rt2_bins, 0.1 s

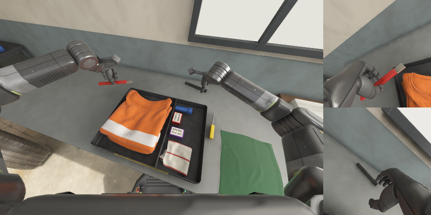R 584 -246 116, 10 -3 -99, 94 -32 10, 51, tips 15 14 124, 21 80 125, 4 80 125, -13 81 121, -28 84 110. L 563 261 178, 0 0 -100, -100 -5 0, 12, tips 16 -32 124, 22 -60 126, 4 -59 125, -12 -58 121, -28 -57 109. Base. Head 0 50. Camera 94 0 562, 60 0 -80, 0 -100 0

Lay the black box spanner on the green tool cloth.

0 133 128 127 128 128 126 154 128 128 128 128 128 128 128 128 128 128 128 128 128 128 128 128 128 128 128 128 128 255 128 128 128 128 128 128 128 128 128 128 128 128 128 128 128 128 128 128 128 128
